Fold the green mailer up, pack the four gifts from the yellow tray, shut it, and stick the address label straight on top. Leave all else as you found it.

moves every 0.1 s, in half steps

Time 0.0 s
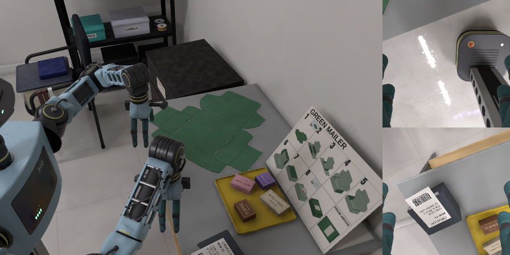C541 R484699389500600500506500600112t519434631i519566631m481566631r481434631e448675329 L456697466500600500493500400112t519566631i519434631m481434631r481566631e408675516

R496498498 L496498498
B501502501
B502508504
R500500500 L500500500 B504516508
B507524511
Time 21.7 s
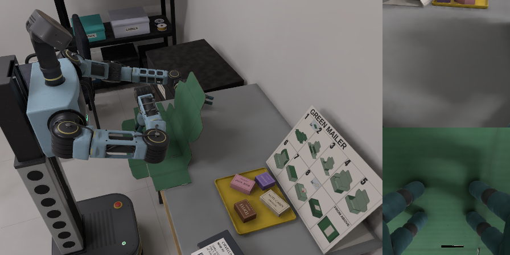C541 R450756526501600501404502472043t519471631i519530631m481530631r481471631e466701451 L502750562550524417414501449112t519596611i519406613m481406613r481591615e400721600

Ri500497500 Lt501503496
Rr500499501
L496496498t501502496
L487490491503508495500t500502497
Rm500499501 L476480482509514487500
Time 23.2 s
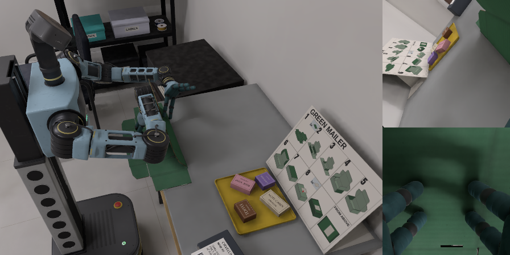C541 R450756526500600500404500472043t519470632i519529631m481529631r481470632e466701451 L482731549534507406444582487112t519589618i519406613m481406613r481591615e387726603

Rt500503500 L455494482502512451500t499512485
Rt500503499r500501499 L471500486502506471500t500513484
L498506495497500501500t501514484
Ri500496500 L521516503496494528500t502514484
Ri500497500m500501500 L548526513494486556500t502514484
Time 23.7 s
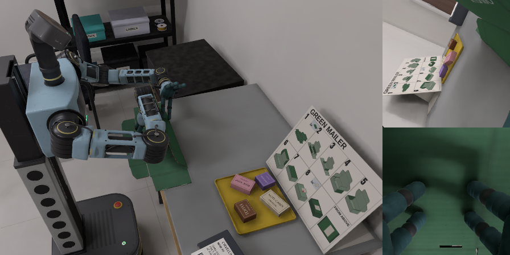C541 R450756526500600500404500471040t519472631i519528631m481528631r481470631e466701451 L478730548530504405457590490112t517586621i519406613m481406613r481591615e385728602

Rr500502500 L566532520494480574500t502514484
Rr500502500 L572540526494474586500t502514484e548468508
R501516498r500502500 L570548530492472589500t501514484e547466505
L562556536488468589500t501514484
Rt500499501m500501501 L553564541480464587500t500513484
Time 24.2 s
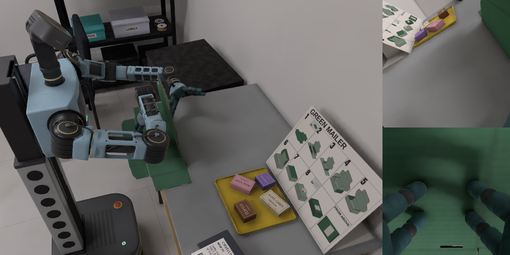C541 R450756526500600500404500472040t519473630i519529631m481529631r481471630e466701451 L492739553538520410416548475112t519587620i519406613m481406613r481591615e395722603

L545572543474462581500t500513484
Rt500498501r500502501 L540572543470462570500t500511485
L540554536477468547500t499508489
Rt500497501 L537530527487478523500t499506490
L527512517t499505493
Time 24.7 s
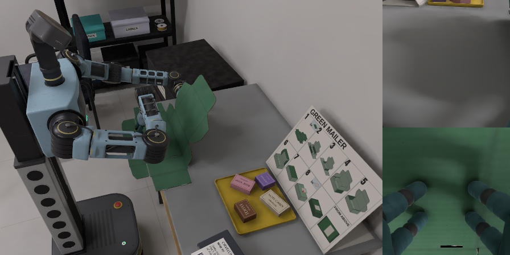C541 R450756526500600500404500472040t519473631i519529631m481529631r481471631e466701451 L502752562549524416413501450112t519591616i519406613m481406613r481591615e401722599

Ri500496501 L514506508499494502500t500506493
Rt500496501
Lt500502497
Rt500496501 Lt500503497
Rt500495501 Lt500504497
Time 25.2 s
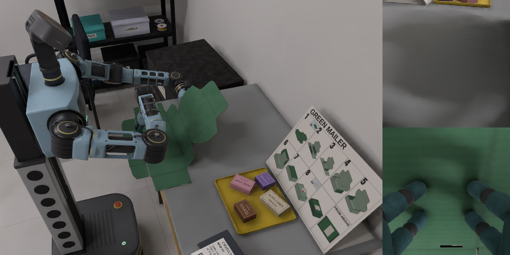C541 R450756526500600500404500472040t519472631i519529631m481528631r481471631e466701451 L503753563551523417414501448112t519590616i519406613m481406613r481591615e402722598

hold
hold
L503502499t500502498
Rt500495500m500502500
hold
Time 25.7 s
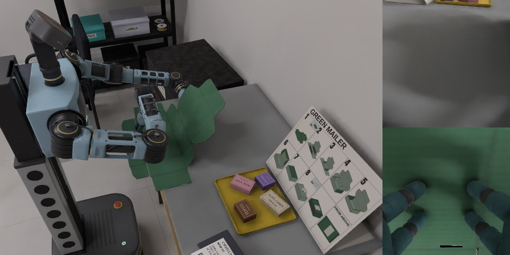C541 R450756526500600500404500472041t519472631i519529631m481528631r481471631e466701451 L504753563551523417415500448112t519595612i519406613m481406613r481591615e402722597

Rt499495500i500497500 L500500500
Lt500499500
Rm500502501
R503498495500506500500t500485500i500511501m500516500r500486500 L494498527
R508466489500518500500t500479499i500517500m500523499r500480500 L484494575t500503498
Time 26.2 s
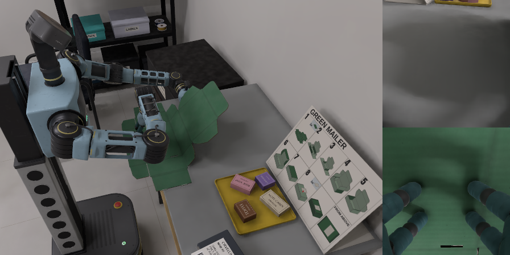C541 R450756526500600500404500472048t518465631i519530631m481531631r481471631e466701451 L504753564551524417415500448112t519590616i519406613m481406613r481591615e402722598

R518450480500538500500t501479499i500520500m500524499r500478500 L473488615
R528456470501564498500t501495499i500511499m500509499r500490499 L463482630e509462521
R537478458500582500500t501504500i500503499m500499500r500498499 L444480606500502500500
R544492453500592500500t500507501m500495501r500503500e504498452 L420478563498506499500
R547498453500596500500t500505501 L396478516496510498500
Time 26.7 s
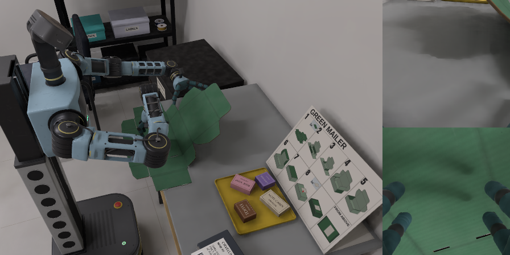C541 R456749520500600501401500513078t519451630i519546631m481549631r481453631e467699443 L496750586550523417414500448112t519595613i519405613m481406613r481591615e398717604

R546498454500596500500m500497500 L374476481494516499500
R544498453500596500500 L360476460492518498500e374490547
R544498453498596499500 L356480451492518498500e377482537
R544500453498596499500 L355488448490520497500e383484522
R545504456500592500500 L355500448490520497500e392496505
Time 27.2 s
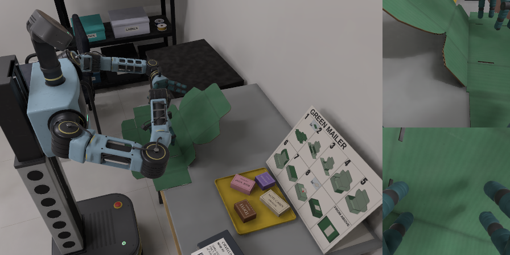C541 R467749510500600500441500581074t519455631i519545631m481545631r481455631e466700433 L465745581541519411409500458112t519595613i519405613m481406613r481591615e370715614

R535520465500574500500 L357510449490520497500e398506490
R520542477500544500500 L358516447490520497500e399514476
R506552489 L355518448490520497500e402518467
R500544496 L354520450492520498500e405504469
R499528497 L355520452492520498500e411486474
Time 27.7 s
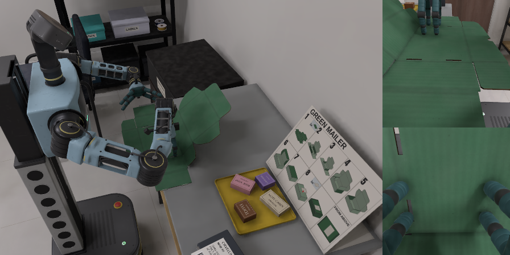C541 R471756505500600500471500596074t519455631i519545631m481545631r481455631e465703429 L434748570530513406405500470112t519595613i519405613m481406613r481591615e346715610

L356518451492520498500e419474476
R499514497 L357518449490520497500e418486462
Ri500500501 L360518448490520497500e415504439
L367526452492520498500e422514430
Rm500501501 L382542458494518499500
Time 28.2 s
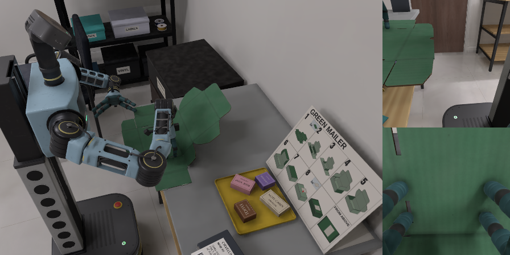C541 R471757505500600501471499596074t519455631i519545631m481545631r481455631e465703429 L403753560518507402402501482112t519595613i519405613m481406613r481591615e327713600

L414570469496514500500
L451604482
L480602491
L494568494
L499528497502502501500
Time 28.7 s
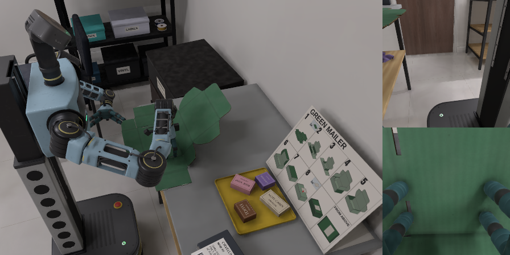C541 R471757505500600501471499596074t519455631i519545631m481545631r481455631e465703428 L391770556512504401401501488112t519595613i519405613m481406613r481591615e327721594

hold
Rt499500500i500499501
L501500498
L505500478
L516500442
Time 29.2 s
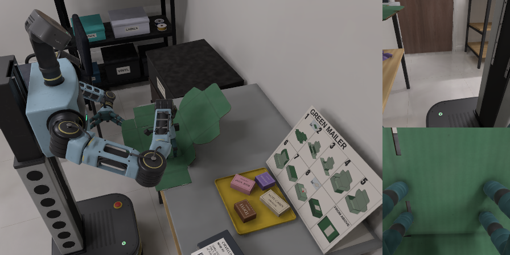C541 R471757505500600501471499596074t518455631i519545631m481545631r481455631e465703428 L391771554511505401401501489112t519595613i519405613m481406613r481591615e327721594

Rt500501500 L526498411
L532498396501498503500
L531496394
Rm500501500 L529494397502498501500
L525486418e501512487
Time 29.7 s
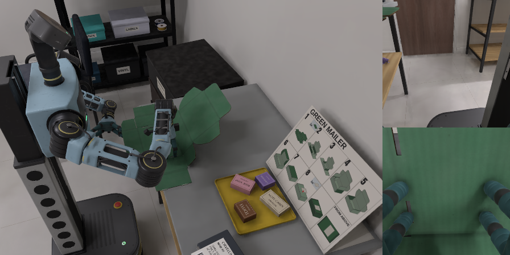C541 R471757505500600501471499596074t519455631i519545631m481545631r481455631e465703428 L398771532512505401401500488112t519595613i519405613m481406613r481591615e327726588

L514472453504500500500e496496503
Rm500501500 L509458484508502502500
L504450505514506503500
L508446511517508502500
L514446512520510502500
